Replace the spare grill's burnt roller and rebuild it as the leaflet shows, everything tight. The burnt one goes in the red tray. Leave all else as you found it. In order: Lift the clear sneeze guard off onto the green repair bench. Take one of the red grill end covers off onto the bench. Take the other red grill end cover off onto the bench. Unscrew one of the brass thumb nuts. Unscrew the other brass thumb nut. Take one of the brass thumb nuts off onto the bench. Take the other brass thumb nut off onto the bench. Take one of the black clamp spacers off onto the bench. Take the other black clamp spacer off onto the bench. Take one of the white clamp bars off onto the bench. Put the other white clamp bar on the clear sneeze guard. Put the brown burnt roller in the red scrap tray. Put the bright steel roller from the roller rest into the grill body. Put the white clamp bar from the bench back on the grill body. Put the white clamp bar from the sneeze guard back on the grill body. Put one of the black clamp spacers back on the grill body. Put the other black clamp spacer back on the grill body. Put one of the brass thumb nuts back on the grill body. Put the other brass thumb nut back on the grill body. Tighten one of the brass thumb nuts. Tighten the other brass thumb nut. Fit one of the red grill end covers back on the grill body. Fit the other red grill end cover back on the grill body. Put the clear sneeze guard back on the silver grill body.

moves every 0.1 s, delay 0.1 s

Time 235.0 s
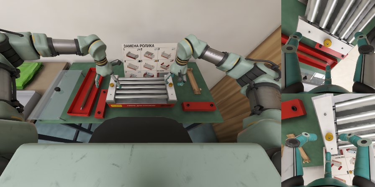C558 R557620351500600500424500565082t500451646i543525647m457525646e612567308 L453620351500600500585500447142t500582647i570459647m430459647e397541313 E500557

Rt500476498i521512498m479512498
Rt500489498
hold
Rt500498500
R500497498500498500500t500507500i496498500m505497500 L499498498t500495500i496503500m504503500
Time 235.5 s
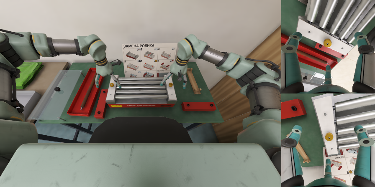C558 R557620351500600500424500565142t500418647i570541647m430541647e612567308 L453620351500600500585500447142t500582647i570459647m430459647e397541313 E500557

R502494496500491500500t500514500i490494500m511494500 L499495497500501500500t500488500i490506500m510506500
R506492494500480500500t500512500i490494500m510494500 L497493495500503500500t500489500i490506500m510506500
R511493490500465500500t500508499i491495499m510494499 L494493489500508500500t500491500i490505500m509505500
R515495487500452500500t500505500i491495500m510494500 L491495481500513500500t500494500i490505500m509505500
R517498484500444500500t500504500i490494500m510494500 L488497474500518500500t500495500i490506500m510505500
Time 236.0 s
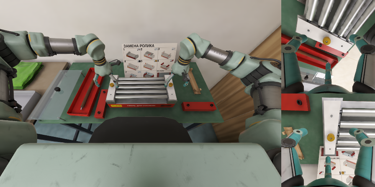C558 R559619349501600500410500543117t500433647i558533647m443533646e614564307 L452619349500600500582500443119t500568647i558467647m441466647e396540312 E500557

R518498483500440500500t500505500i490494500m511494500 L485498470500521500500t500495500i490506500m509505500
R518499483499439500500t500507500i490494500m504498500 L483499468500523500500t500493500i491505500m509505500
R518498484499439500500t500508500i496498500m504498500 L483499468500524500500t500492500i496502500m503502500
R518499484499439500500t500508500i496498500m503498500 L483499468500524500500t500492500i497502500m504502500
R519499484500439500500t500502500i499500500m501499500 L483499467500523500500t500492500m503502500
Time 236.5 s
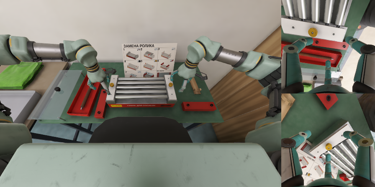C558 R567618343500600500409500459093t500443647i546526647m453527647e622558301 L446618337500600500560500420094t500558647i546473647m453473647e388538305 E500557

R519499483500439500500t500504500i487493499m512493499 L483499467500523500500t500499500i493504500m507504500
R519499483500439500500t500501500i499499500m501499500 L483499467500524500500t500490499i480511497m519511497
R518498483499439500500t500504500 L483501467500524500500t500498500i500500499m500500499
R518499483499438500500 L483505468500523501500i503499500m498499500
R518498484500438500500 L484510469499522501500t500502500i511494501m490495501
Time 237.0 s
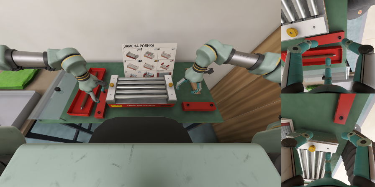C558 R575619337500600500474500403084t500447647i542524647m457524647e629553294 L438619324500600501529500404073t500549647i536479646m463479646e379537296 E500557

R519499484500439500500i501501500 L485515472499520501500
R519499484500439500500 L487520475499517500500i503498500m497498500
R518499483500439500500 L490525479500514500500m499499500
R518499483500439500500 L493529485500510500500
R518500484500439500500 L495532490500507500500
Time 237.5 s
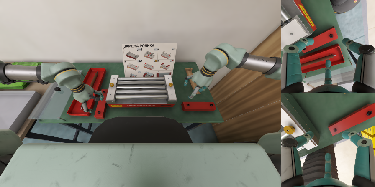C558 R582619330500600500559500419085t500449647i544525647m456525647e634549285 L433627314500600500503500400085t500551647i544475647m456475647e373541289 E500557

R518506484499439500500 L497532494500504500500e501525503
R518515485499442500500e508498485 L498532497
R515532487499452500500 L500529498
R510547490500465500500 L500525499
R506558493500479500500 L500521499
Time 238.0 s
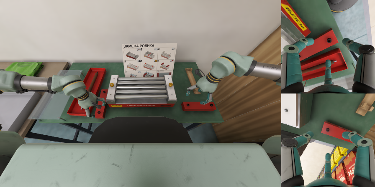C558 R589625325500600500599500487085t500449647i544525647m456525647e639548278 L432640312500600500499500400086t500551647i544475647m456475647e373550290 E500557

R503558496 L500517499
R501547498 L500512499
R500533498 L500508499
R499518499 L500504499
hold
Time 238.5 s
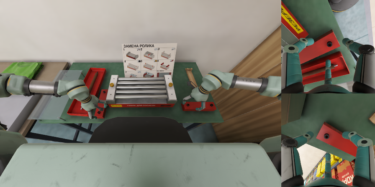C558 R590646323500600499600500500086t500449647i544525647m456525647e637557280 L432647312500600500499500400086t500551647i544475647m456475647e374554291 E500557

hold
R500499499
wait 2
R499508500 L500508498
R498517501500501500500 L499517498
R498524501 L499525498
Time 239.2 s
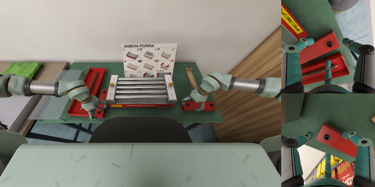C558 R590648323500600500600500500086t500449647i544525647m456525647e637558280 L432648312500600500499500400086t500551647i544475647m456475647e374555291 E500557

R498525500 L499525499
R499521500 L500521498
R500515499 L500516499
R500508499 L500509498
hold
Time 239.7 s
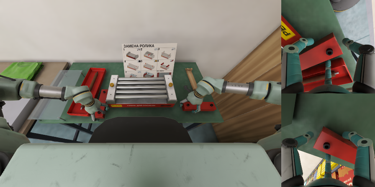C558 R590658324500600499600500499086t500449647i544525647m456525647e635563283 L432658312500600500499500400086t500551647i544475647m456475647e376560293 E500557

hold
Rt500504500i496498500m504498500 L500499499t500496500i496502500m504502500
Rt500505500m505498500 Lt500495500
Ri496497500 Lt500495500i496503500m504502500
Rt500505500i496497500m504498500 Lt500495500i496503500m504503500
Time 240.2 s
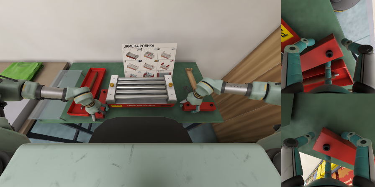C558 R590659324500600500600500499078t500452647i541524647m459524647e635564283 L432659312500600500499500400079t500547647i541476647m459476647e376561293 E500557

Rt500505500i496497500m504497500 Lt500495500i496502500m504503500
Rt500505500i495498500m504497500 Lt500495500i496502500m504503500
Rt500506500i495498500m504497500 Lt500495500i496502500m504502500
Rt500506500i495498500m504498500 Lt500494500i496502500m505502500
Rt500506500i499500500m501500500 Lt500494500i496502500m505502500
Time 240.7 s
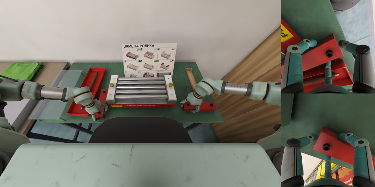C558 R590659324500600500600500499066t500460647i536521647m464521647e635564283 L432659312500600500499500400066t500540647i536479647m464479647e376561293 E500557

Rt500505499i494496499m506497499 Lt500499500i499500500m501500500
Rt500515495i480488494m520489494 Lt500490497i486508496m514508496
Rt500525491i468481486m532481487 Lt500479493i473515490m526515490
Rt500527489i465480483m535480484 Lt500472488i465520483m535520483
Lt500473489i466519484
Lt500474490
Rm534481484
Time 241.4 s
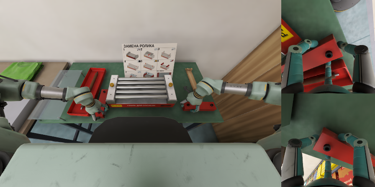C558 R590659324500600500600500499059t500465646i533519646m466519646e635564283 L432659312500600500499500400059t500535646i534481646m466481646e376561293 E500557

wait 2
R500494499 L500495499
R500488499 L500491499
R500476499 L500485499
R500464498e505480496 L500478499
R499447499i465482483 L500467499
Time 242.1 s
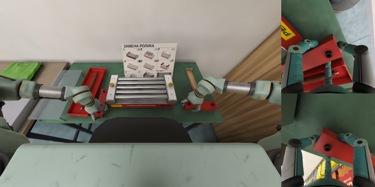C558 R590654324500600500600500499059t500465646i533519646m466520646e635562282 L432656312500600500499500400059t500535646i534481646m466481646e375560292 E500557

R499435499 L500456499
R498427499500498500500 L500447499
R496426499500494500500 L500442499i466518484m535518484
R486433501500482500500t500524491m535482483 L501440500
R476443503500469499500 L502441502
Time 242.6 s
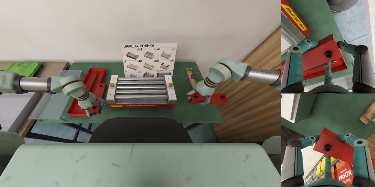C558 R589627324500600500600500503059t500465646i533520646m466519646e639550278 L432637312500600500499500400059t500535646i534481646m466481646e372550289 E500557

R466461506500456499500 L509445508
R460477508500447499500 L518451516
R456490508499442499500 L529463525
R455496509500440500500e469485541 L537476532e534481540
R455498508500440500500 L541488536
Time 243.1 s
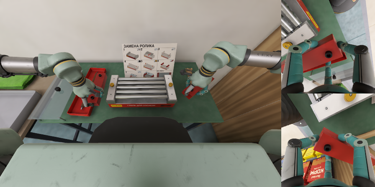C558 R574615327500600500575500566059t500465646i533520646m466520646e633541287 L438617318500600500499500400059t500535646i534480646m466481646e375539291 E500557

R456499508500441500500 L541495536501500500500
R460502506500447500500 L534503529
R467507504500456500500 L525510520
R478513502500471500500 L514514510
R489516500501485500500 L506515504
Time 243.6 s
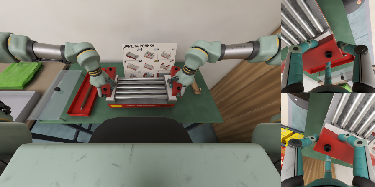C558 R558616330500600500509500600059t500465646i533520646m466520646e620537302 L453617330499600500499500400059t500535646i534480646m466481646e389536306 E500557

R496512499 L501510500
hold
R500501499i464483483m536482483
hold
Lt500476491i465517484m535517484
hold
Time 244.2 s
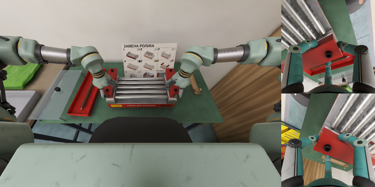C558 R556621331500600500500500600059t500465646i533520646m466520646e617539305 L453621331500600500499500400059t500535646i534480646m466481646e391539308 E500557

hold
R500500498501500500500 L500499499
R500502498502500500500 L500501499
R500504497503500500500 L500502499501500500500
R500505498 L500504498
R500505498 L500504498
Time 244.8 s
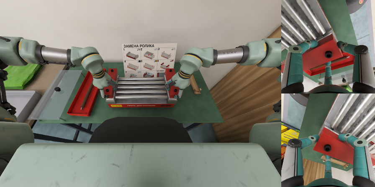C558 R556622331500600502500498600059t500465646i533520646m466520646e617540304 L453622331500600500499500400059t500534646i534480646m466480646e391539308 E500557

R500505498 L500505498
R500505498 L500505499501500500500
R500505499t500523492m536483483 L500505499
R500505499 L500505499
R500505499 L500505499
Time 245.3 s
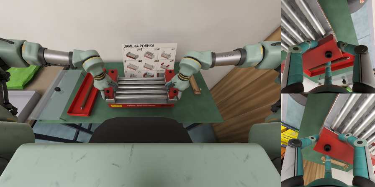C558 R556625330500600502500498600059t500465646i533520646m466520646e617541305 L453624331500600501499501400059t500534646i534480646m466480646e391541308 E500557

R500505499 L500505499501499500500
R500505499 L500505499
R500505499 L500505498m536516483
R500504498 L500505498
R500504499 L500505499501500500500
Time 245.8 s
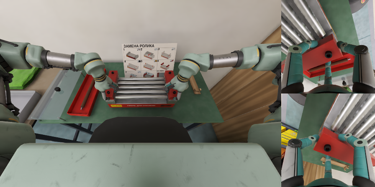C558 R556627331500600502500498600059t500465646i533520646m466520646e617543305 L453627331500600501499501400059t500534646i534480646m466480646e391543309 E500557

R500504499 L500505499
R500505499 L500505499
L500504499501500499500
Ri463484482m537483482 Li464517483
hold
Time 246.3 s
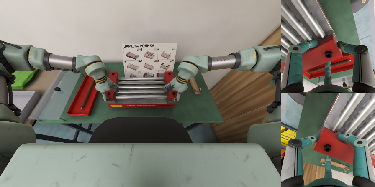C558 R556630331500600503500497600059t500465646i533520646m466520646e617545305 L453630331500600502500502400059t500534646i534480646m467480646e392544309 E500557

hold
R500499499t500519494i468485486m532485486 Lt500480493i469515487m531515487
Rt500508498i486494496m515494496 Lt500491498i486506497m514506497
Rt500499500i500500501m500500501 Lt500501500i500500501m500499500
Rt500498500i501501500m499501500 Lt500502500i501499500m499499500
Rt500497500i502501500m498501500 L500499499t500503500i502499500m498499500
Rt500497500i502502500m497502500 Lt500503500i503498500m498498500
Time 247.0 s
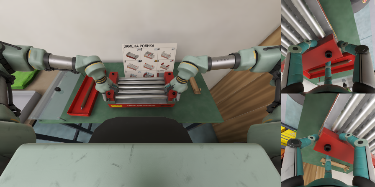C558 R556630331500600503500497600065t500463646i536521647m463522647e617545306 L453630331501600502499502400065t500537646i536479647m464479646e391545309 E500557

Rt500488501i508505500m491505500 Lt500513500i509495500m491495500
Rt500488501i509505500m491505500 Li509494500m490494500
Ri506503500m495503500 Li505497500m494497500
Rm499500500
Lt500501501
Rt500499500
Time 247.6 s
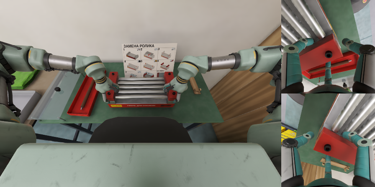C558 R556630331500600503500497600085t500450647i544526647m456526647e617545306 L453630331501600502499502400086t500550646i544474647m455474647e391545309 E500557

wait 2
R500487499 L500487499
R500476500t500504500i497498500m503498500 L500476499t500496500i497502500m504502500
R500471504t500512500i490494500m510494500 L501469504t500488500i490506500m510506500
R500474510m510494500 L500472509t500488500i490506500m510506500
R500483518499500500500t500512500i490494500m511494500 L500482517499500501500t500488500i490506500m510506500
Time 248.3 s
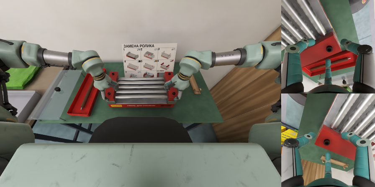C558 R556623331500600503500497600072t500457647i538523647m461522647e617541305 L454623332501600503499503400073t500543647i539477647m461477647e391541308 E500557

R500491524t500513500i489493500m511494500 L500490524t500487500i489506500m510506500
R500496528t500513500i489493500m511494500 L500496529t500487500i489506500m510506500
R500498530499500500500t500512500i489493500m511494500 L500498530499500500500t500489500i489506500m510506500
R500498529t500505498i494497498m506496498 L500499530i495503500m509505500
R500499528499500500500t500513495i484491493m517490493 L500500528i495503500m505502500
